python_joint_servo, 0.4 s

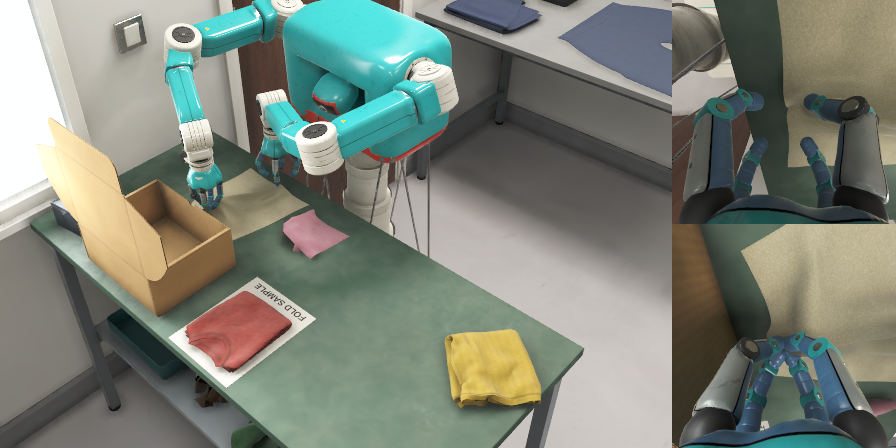R joints 92 28 -94 79 -82 72 112, 492 -67 57, -2 -1 -100, -70 72 1, 0, tips 0 -8 124, 8 0 123, 0 6 123, -5 0 121. L joints 86 10 -83 105 -100 82 156, 272 -60 48, -1 -1 -100, 72 70 -1, 55, tips 0 34 123, 34 0 123, 0 -34 123, -35 0 123. Torso joints 417. Base. Camera 1237 1292 1257, -50 -58 -64, -74 67 -3
right.servo_j([1.608, 0.497, -1.632, 1.373, -1.423, 1.248, 1.958])
right.gripper.move(0.000)
right.move_thumb(0.000, -0.008, 0.124)
right.move_index(0.008, 0.000, 0.123)
right.move_middle(0.000, 0.006, 0.123)
right.move_ring(-0.005, 0.000, 0.121)
left.servo_j([1.501, 0.171, -1.453, 1.825, -1.745, 1.436, 2.725])
left.gripper.move(0.055)
left.move_thumb(0.000, 0.034, 0.123)
left.move_index(0.034, 0.000, 0.123)
left.move_middle(0.000, -0.034, 0.123)
left.move_ring(-0.035, 0.000, 0.123)
torso.move(0.417)
base.move(0.000, 0.000, 0.000)

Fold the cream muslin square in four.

right.move_thumb(0.000, 0.025, 0.094)
right.move_index(-0.032, 0.000, 0.080)
right.move_middle(0.000, -0.034, 0.078)
right.move_ring(0.032, 0.000, 0.082)
left.servo_j([1.492, 0.161, -1.458, 1.816, -1.738, 1.434, 2.722])
left.gripper.move(0.053)
left.move_thumb(0.000, 0.033, 0.123)
left.move_middle(0.000, -0.033, 0.123)
left.move_ring(-0.034, 0.000, 0.124)
base.move(0.000, 0.000, -0.001)
